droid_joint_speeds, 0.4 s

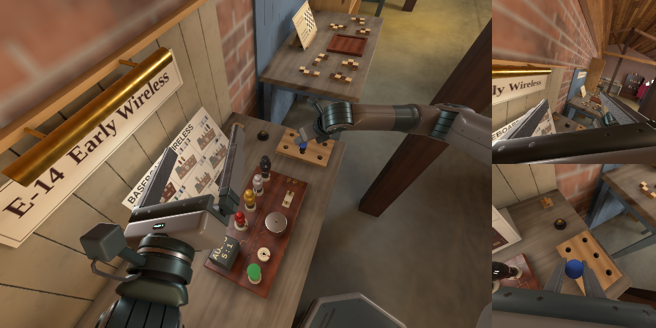R joints 41 52 -45 112 -144 92 70, 645 -408 123, 45 -24 -86, -46 -89 0, 36. L joints 69 47 -52 124 61 -33 -130, 632 35 517, 54 -84 -7, -76 -51 40, 128. Torso joints 830. Base. Camera 405 170 800, 41 -43 -81, -78 -62 -7

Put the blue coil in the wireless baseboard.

[0.04, 0.00, -0.07, 0.25, 0.15, -0.13, -0.40, 0.79, 0.00, 0.00, 0.00, 0.00, 0.00, 0.00, 0.00, 0.00, 0.000, 0.000, 0.000, 0.000]
